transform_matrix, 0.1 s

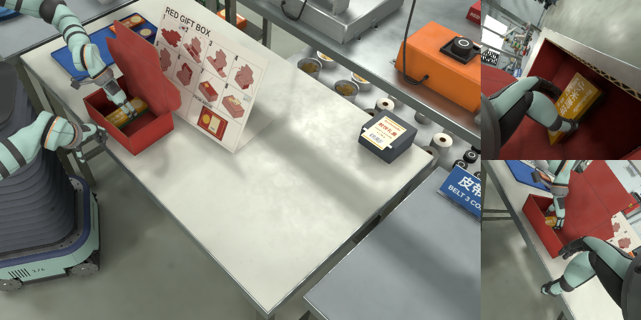R 411 -312 931, 0 0 -100, 64 77 0, 63, tips 12 1 105, 18 76 106, 4 77 105. L 494 -84 831, 18 12 -98, -55 84 0, 50, tips 13 -7 105, 18 -69 105, 3 -70 106. Base. Camera 636 -1170 1870, 13 61 -78, 98 -22 -1
right matrix: -0.768 0.640 -0.004 0.411 0.640 0.768 0.004 -0.312 0.006 0.000 -1.000 0.931; gripper: 0.063; thumb: 0.012 0.001 0.105; index: 0.018 0.076 0.106; middle: 0.004 0.077 0.105
left matrix: -0.817 -0.547 0.179 0.494 -0.535 0.837 0.117 -0.084 -0.214 0.000 -0.977 0.831; gripper: 0.050; thumb: 0.013 -0.007 0.105; index: 0.018 -0.069 0.105; middle: 0.003 -0.070 0.106
base: 0.000 0.000 0.000

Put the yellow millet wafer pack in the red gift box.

right matrix: -0.768 0.640 -0.004 0.410 0.640 0.768 0.003 -0.312 0.005 0.000 -1.000 0.931; index: 0.018 0.077 0.106; middle: 0.004 0.076 0.106
left matrix: -0.818 -0.547 0.179 0.495 -0.535 0.837 0.117 -0.083 -0.214 0.000 -0.977 0.831; gripper: 0.052; thumb: 0.013 -0.006 0.105; index: 0.018 -0.071 0.105; middle: 0.003 -0.071 0.106
